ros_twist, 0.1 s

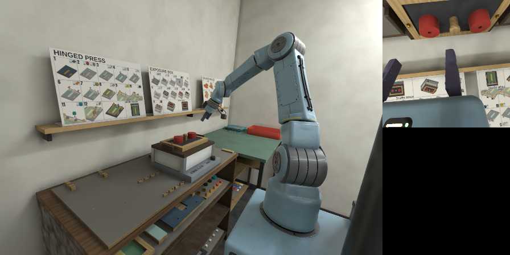R 533 -250 1098, 49 8 -87, -16 99 0, 72. Base. Camera 66 574 1254, 54 -82 -21, -83 -56 6

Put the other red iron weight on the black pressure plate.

finished: true
